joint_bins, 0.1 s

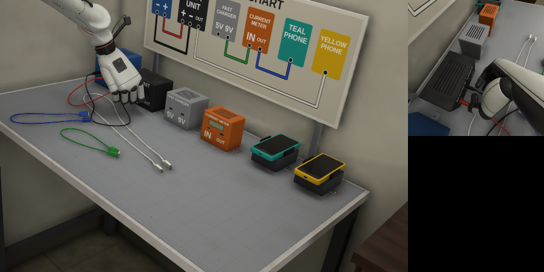R joints -27 43 79 -39 47 110, 768 307 40, 25 50 -83, 39 -84 -38, 8, tips 25 46 155, 25 88 157, 9 62 105, -14 58 93, -31 56 84. Torso joints 460. Base. Camera 245 -1148 674, 45 78 -44, 89 -44 14

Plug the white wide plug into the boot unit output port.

128 126 130 128 128 127 13 128 128 128 128 128 128 128 128 128 128 128 128 128 128 128 128 128 128 128
